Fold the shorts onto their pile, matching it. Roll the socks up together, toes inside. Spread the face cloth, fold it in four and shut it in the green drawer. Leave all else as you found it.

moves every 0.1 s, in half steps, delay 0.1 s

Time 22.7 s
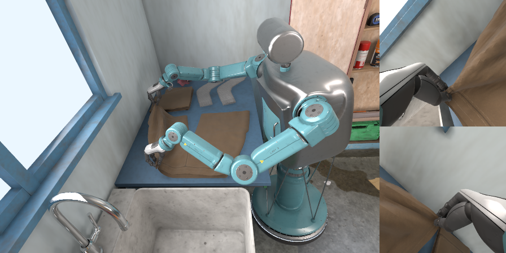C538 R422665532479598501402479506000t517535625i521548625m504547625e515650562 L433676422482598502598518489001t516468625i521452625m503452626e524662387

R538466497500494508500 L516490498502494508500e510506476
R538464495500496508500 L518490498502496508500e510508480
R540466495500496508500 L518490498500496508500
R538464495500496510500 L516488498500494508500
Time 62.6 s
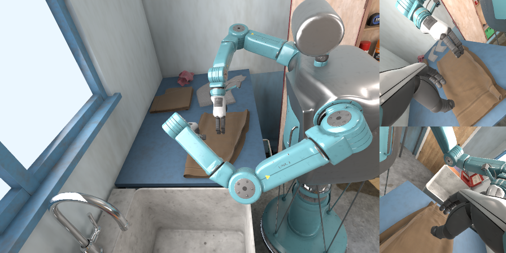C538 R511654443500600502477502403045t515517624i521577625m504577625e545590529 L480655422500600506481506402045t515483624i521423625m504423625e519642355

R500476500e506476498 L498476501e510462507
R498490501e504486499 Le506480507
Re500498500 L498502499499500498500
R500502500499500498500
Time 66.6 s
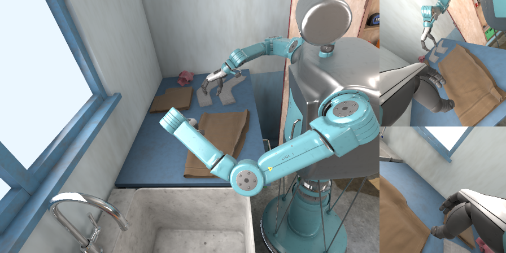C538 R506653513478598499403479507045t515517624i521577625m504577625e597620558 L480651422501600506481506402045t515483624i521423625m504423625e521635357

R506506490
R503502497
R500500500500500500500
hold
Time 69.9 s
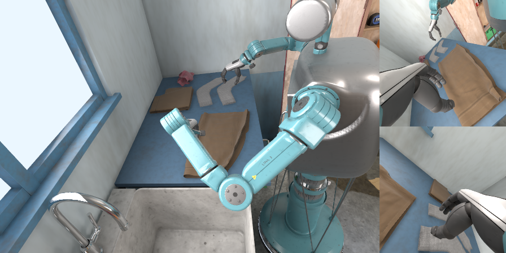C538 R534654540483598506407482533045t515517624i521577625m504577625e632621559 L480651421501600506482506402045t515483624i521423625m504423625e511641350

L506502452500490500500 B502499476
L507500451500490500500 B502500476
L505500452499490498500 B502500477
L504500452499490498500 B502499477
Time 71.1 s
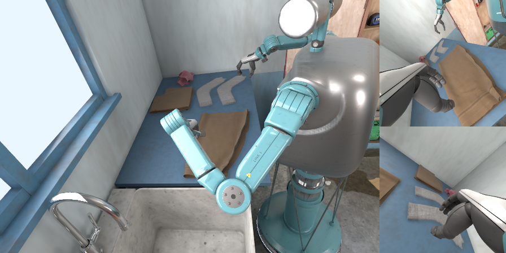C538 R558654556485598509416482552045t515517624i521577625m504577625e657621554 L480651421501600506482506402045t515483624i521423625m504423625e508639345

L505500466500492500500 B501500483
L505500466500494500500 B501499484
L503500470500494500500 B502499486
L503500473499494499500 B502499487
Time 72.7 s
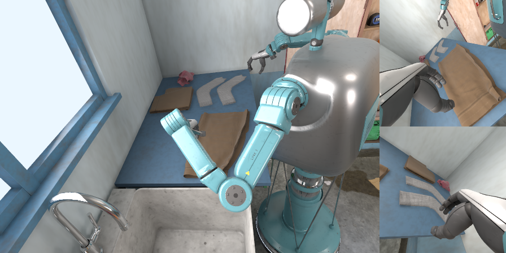C538 R573654562486598511423482562045t515517624i521577625m504577625e672621548 L480651421501600506482506402045t515483624i521423625m504423625e510644350

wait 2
E503501
E519507
E548516
E578526
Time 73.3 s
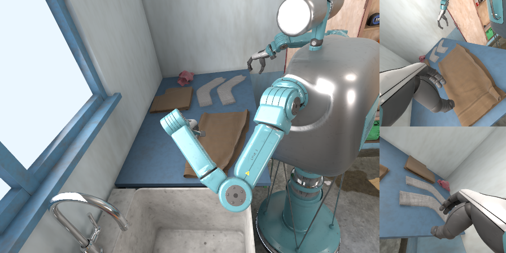C538 R573654562486598511423482562045t515517624i521577625m504577625e672621548 L480651421501600506482506402045t515483624i521423625m504423625e510644350

E596532
E593531
E570523
hold
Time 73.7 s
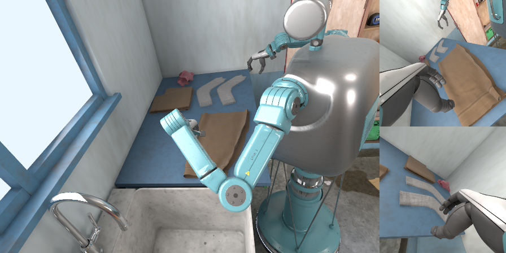C538 R573654562486598511423482562045t515517624i521577625m504577625e672621548 L480651421501600506482506402045t515483624i521423625m504423625e510644350

hold
hold
hold
hold
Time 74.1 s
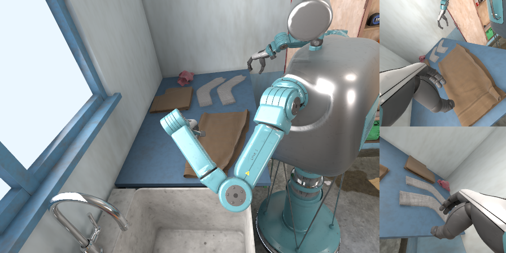C538 R573654562486598511423482562045t515517624i521577625m504577625e672621548 L480651421501600506482506402045t515483624i521423625m504423625e510644350

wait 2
L504524494
L510550487502498499500
L513564484
L513566484500498500500
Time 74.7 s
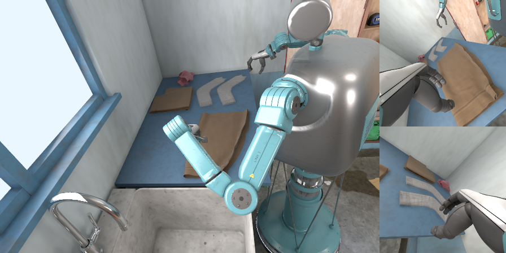C538 R573654562486598511423482562045t515517624i521577625m504577625e672621548 L482658419501600507483507402045t515483624i521423625m504423625e514648350

L514568486500496500500
L514568486502496499500
L510564487
L508560488500498500500
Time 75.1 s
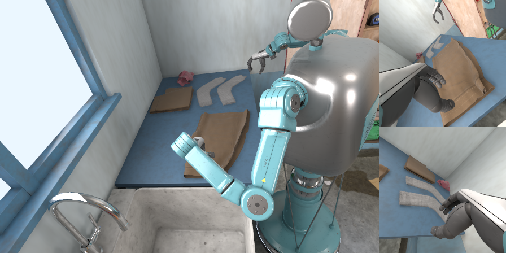C538 R574654562486598511423482562045t515517624i521577625m504577625e672621548 L484673416501600508485508401045t515483624i521423625m504423625e526655349

L506552493503496501500
L506548498
L504542499
L504536499
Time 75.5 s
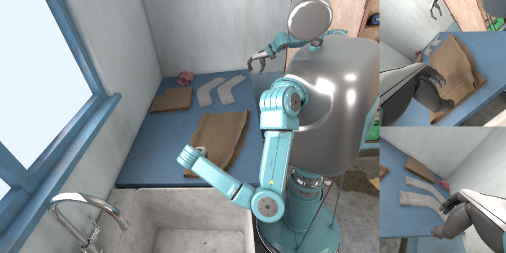C538 R574654562486598511423482562045t515517624i521577625m504577625e672621548 L486684414501600509487509401045t515483624i521423625m504423625e534659349

L502530499
L502524499
L500520500
L500514500
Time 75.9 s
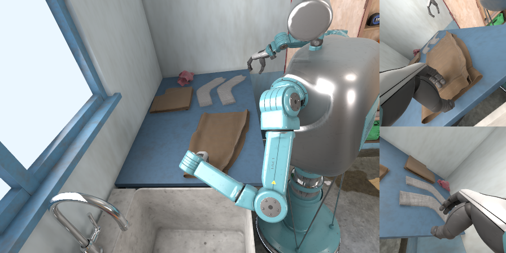C538 R574654562486598511423482562045t515517624i521577625m504577625e672621548 L486690414501600509487509401045t515483624i521423625m504423625e536660350

L500508500
hold
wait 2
L500502500
L500504500
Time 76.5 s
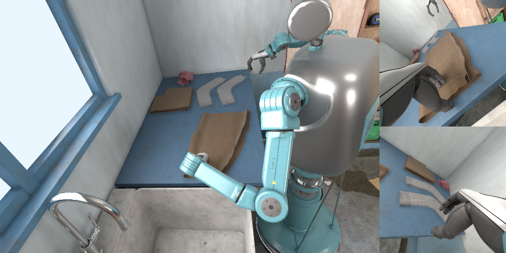C538 R573654562486598511423482562045t515517624i521577625m504577625e672621548 L486692414501600509487509401045t515483624i521423625m504423625e537660350

L500506500
L500506500
L500506500
L500506500
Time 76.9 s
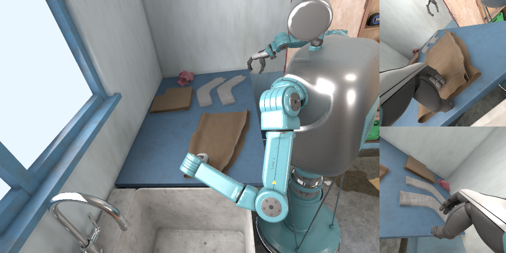C538 R574654562486598511423482562045t515517624i521577625m504577625e672621548 L486692414501600509487509401045t515483624i521423625m504423625e537660350

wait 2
L501506502504500499500t500495500i500505500m500505500
L500506504510500498500
L500506506512500497500m500505500
L501508508510500498500i500505500m500505500
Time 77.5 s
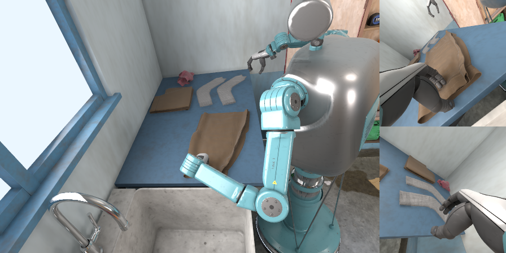C538 R574654562486598511423482562045t515517624i521577625m504577625e672621548 L486692415501599511487511402041t515482624i521427625m504426625e538661350

L501508508508500499500t500495500i500505500m500505500
L501508508508500499500m500505500
L501508508510500498500i500505500m500505500
L501510508510500498500t500495500i500505500m500505500
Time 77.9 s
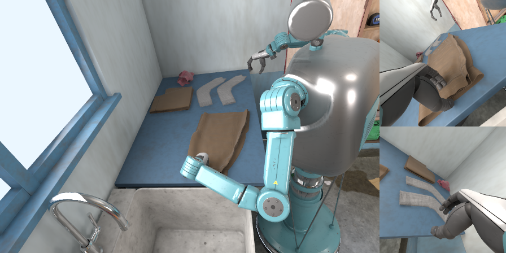C538 R574654562486598511423482562045t515517624i521577625m504577625e672621548 L486692416502599516487517402033t515480624i521432625m504432625e539662351

L501510508510500498500t500495500i500505500m500505500
L502510510509500496500t500495500i500505500m500505500
L502510510509500496500t500495500i500505500m500505500
L503510507510500498500t501495500i500505500m500505500
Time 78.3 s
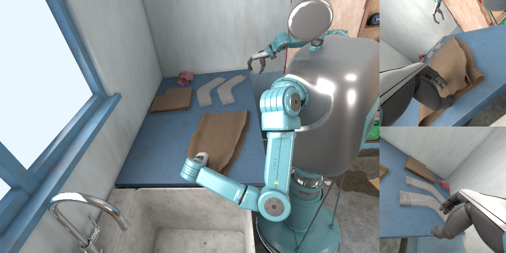C538 R574654562486598511423482562045t515517624i521577625m504577625e672621548 L486692417503598522487522403025t515477624i521437625m504438625e539663352

L503510507508500499500t501495500i500505500m500505500
L501510508508500499500t501495500i500505500m500506500
L502510510510500498500t500495500i500506500m500506500
L501510508510500498500i500506500m500506500
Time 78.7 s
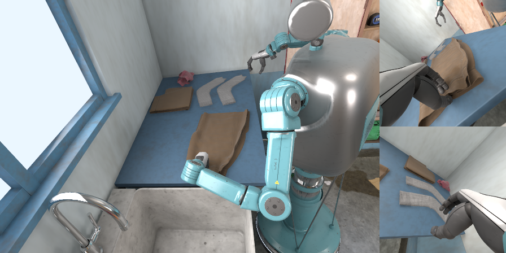C538 R574654562486598511423482562045t515517624i521577625m504577625e672621548 L487692419503596527487527405014t515472624i521443626m504443626e540664353

Lt500496500i500506499m500506499
L501508504t500496500i500507498m500507499
Lt500496500
Lt500495500
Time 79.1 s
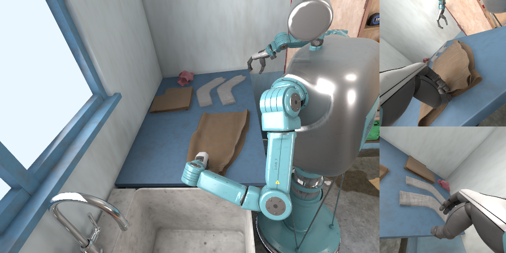C538 R574654562486598511423482562045t515517624i521577625m504577625e672621548 L487692420504595530487531406003t515468624i521450625m504450626e541664354

Lt501493498i500503499m500503498
Lt502478492i498512495m501509495
Lt505465483i497521489m502514492
Lt505462481i498524487m502515492
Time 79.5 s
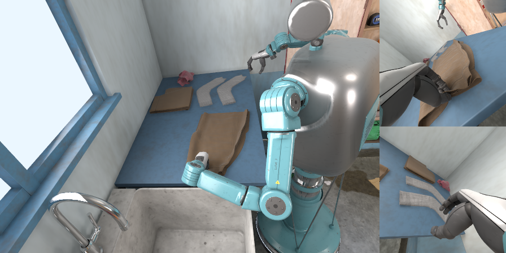C538 R574654562486598511423482562045t515517624i521577625m504577625e672621548 L487692420504595531487531406000t515466624i520452624m504451626e541664354

hold
Lt505462480i498524486
Lt505461480i497524486
Lm502513492
hold
L500498500
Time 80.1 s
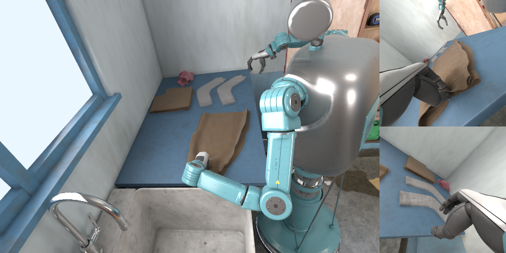C538 R574654562486598511423482562045t515517624i521577625m504577625e672621548 L487692420504595531487531406000t515465624i521453624m504454625e541665354

L501490502497498499500
L500480506
L500474506497500499500
L500470506496500500500e487498501
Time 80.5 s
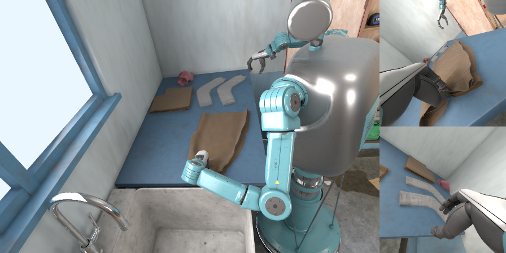C538 R573654562486598511423482562045t515517624i521577625m504577625e672621548 L487690421504595530488530405000t515464624i521453624m504454625e541664354

L501470508494500502500
L502470510494500502500
L500470511494500500500
L500472511494500500500
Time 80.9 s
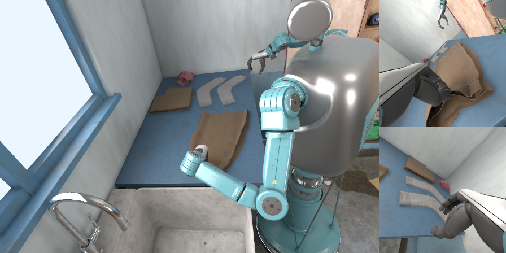C538 R574654562486598511423482562045t515517624i521577625m504577625e672621548 L487683422503596526487526404000t515464624i521453624m504454625e538663353

L502474510494500500500
L502476510496500500500
L502480510496500500500
L500488506
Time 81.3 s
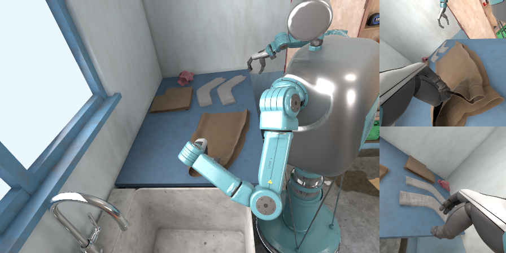C538 R574654562486598511423482562045t515517624i521577625m504577625e672621548 L487678424503598522487522403000t515464624i521453624m504454625e533661353

hold
L500500500
hold
hold
L500510496503500501500
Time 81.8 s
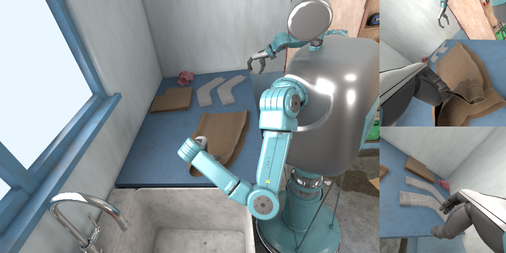C538 R573654562486598511423482562045t515517624i521577625m504577625e672621548 L488676425503598521487521403000t515464624i521453624m504454625e532661353

L499520492506500500500
L498524490510500498500
L497526488511500500500
L499530487511500500500
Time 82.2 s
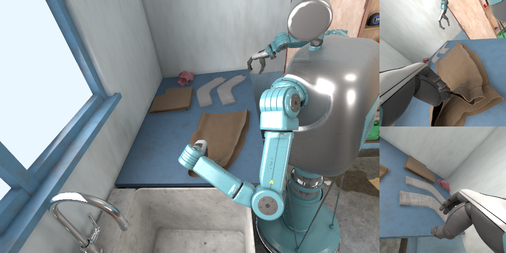C538 R573654562486598511423482562045t515517624i521577625m504577625e672621548 L487680424504596526487526404000t515464624i521453624m504454625e535662353

L499530487510500498500
L499530487510500498500
L497528488508500499500
L497526488508500499500
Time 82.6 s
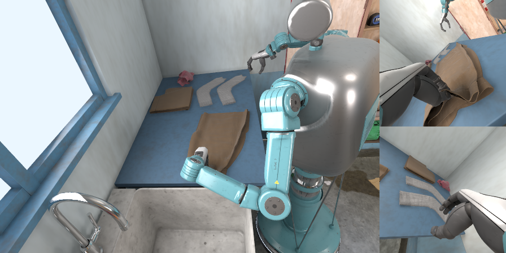C538 R573654562486598511423482562045t515517624i521577625m504577625e672621548 L487687421504594533488534407000t515464624i521453624m504454625e540664354

L498522490506500500500
L500514494
hold
L500500500500500500500
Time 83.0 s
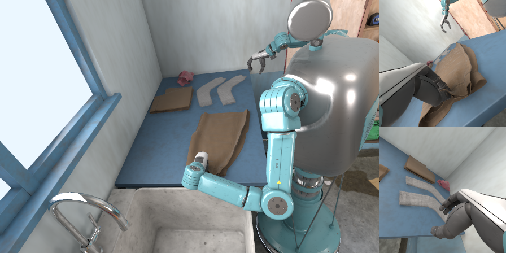C538 R574654562486598511423482562045t515517624i521577625m504577625e672621548 L487690419505593537488537408000t515464624i521453624m504454625e542665355

hold
Lt505463481
Lt503475489i498512493m500502496
L500500500t501500498i500489501m500483501
Lt500518501i501472501m500473501
L499498498498500501500t500523501i499474501m501475501
L501498497i499476500m501483500
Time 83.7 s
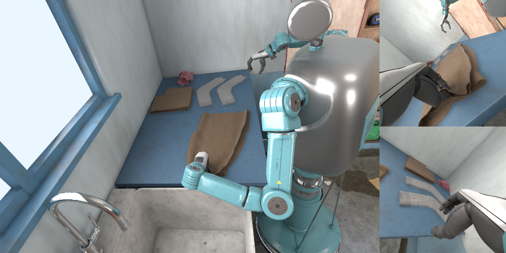C538 R573654562486598511423482562045t515517624i521577625m504577625e672621548 L487690419505593537488537408007t515464623i522444625m504441625e542665355

L501498497t500509500i499490500m500491500
L499498498497500499500t500502500i500497500
L499498498
L499498498t500499500i500501500
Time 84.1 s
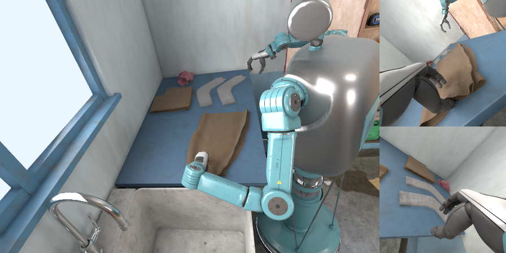C538 R574654562486598511423482562045t515517624i521577625m504577625e672621548 L487690419505593535488536407046t515484624i521422626m504423625e542665354

hold
L499498498498500501500
hold
L499498498
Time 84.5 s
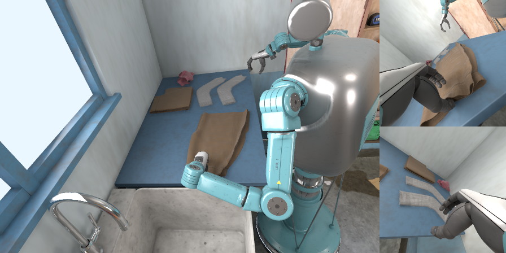C538 R573654562486598511423482562045t515517624i521577625m504577625e672621548 L487689418505594535488535407045t515483624i521423626m504423625e542664354

hold
hold
hold
L501488491492498501500
L500476483486496501500
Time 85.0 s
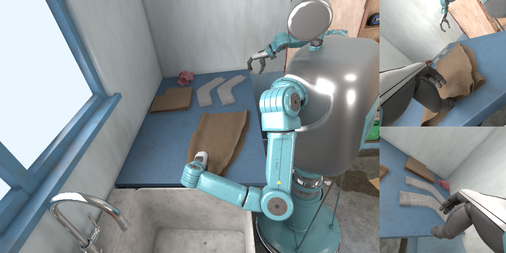C538 R573654562486598511423482562045t515517624i521577625m504577625e672621548 L486689418504594534488535407045t515483624i521423626m504423625e542664353

L502470484486492501500
L506470489486488501500
L514470492487482501500
L521468494489478500500
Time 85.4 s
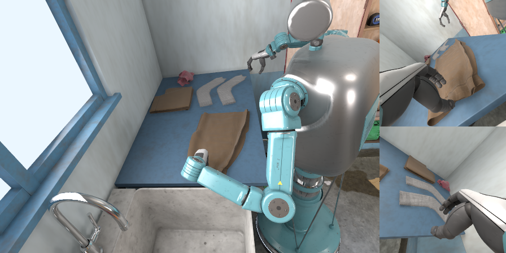C538 R573654562486598511423482562045t515517624i521577625m504577625e672621548 L487683415502597524493524403045t515483624i521423626m504423625e542661349

L530472494491476499500e537502496
L536476494491478499500
L537480496493480499500
L535484497495482498500
